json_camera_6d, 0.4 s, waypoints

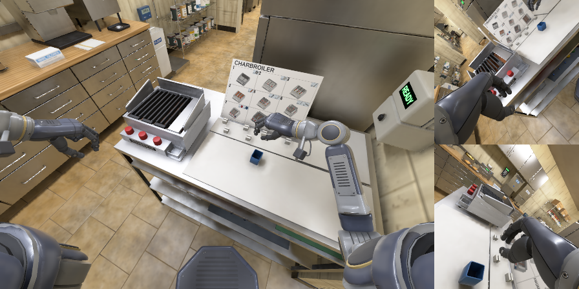R 168 -38 631, -30 30 91, -70 -71 1, 14, tips 15 33 125, 23 61 125, 7 61 125, -10 40 66, -22 39 59. L -400 18 506, 1 62 79, -65 60 -46, 25, tips 15 -27 125, 24 -66 126, 7 -67 125, -10 -40 66, -21 -39 60. Base. Head 0 52. Camera 647, 0 -61 -79
{"right": {"position": [0.168, -0.038, 0.631], "rotation": [-0.648, 0.632, -0.425, -0.702, -0.712, 0.010], "gripper": 0.014, "thumb": [0.015, 0.033, 0.125], "index": [0.023, 0.061, 0.125], "middle": [0.007, 0.061, 0.125], "ring": [-0.010, 0.040, 0.066], "little": [-0.022, 0.039, 0.059]}, "left": {"position": [-0.400, 0.018, 0.506], "rotation": [0.760, 0.508, -0.405, -0.649, 0.603, -0.463], "gripper": 0.025, "thumb": [0.015, -0.027, 0.125], "index": [0.024, -0.066, 0.126], "middle": [0.007, -0.067, 0.125], "ring": [-0.010, -0.040, 0.066], "little": [-0.021, -0.039, 0.060]}, "base": [0.000, 0.000, 0.000], "head": [0.000, 0.908]}

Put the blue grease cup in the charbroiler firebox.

{"right": {"position": [0.167, -0.001, 0.697], "rotation": [-0.201, 0.776, -0.598, -0.879, -0.412, -0.241], "gripper": 0.014, "thumb": [0.015, 0.033, 0.125], "index": [0.023, 0.061, 0.125], "middle": [0.007, 0.062, 0.125], "ring": [-0.010, 0.040, 0.066], "little": [-0.021, 0.039, 0.059]}, "left": {"position": [-0.401, 0.018, 0.506], "rotation": [0.760, 0.508, -0.405, -0.649, 0.603, -0.464], "gripper": 0.025, "thumb": [0.015, -0.027, 0.125], "index": [0.024, -0.066, 0.126], "middle": [0.007, -0.067, 0.125], "ring": [-0.010, -0.040, 0.066], "little": [-0.022, -0.039, 0.059]}, "base": [0.000, 0.000, 0.000], "head": [-0.001, 0.907]}
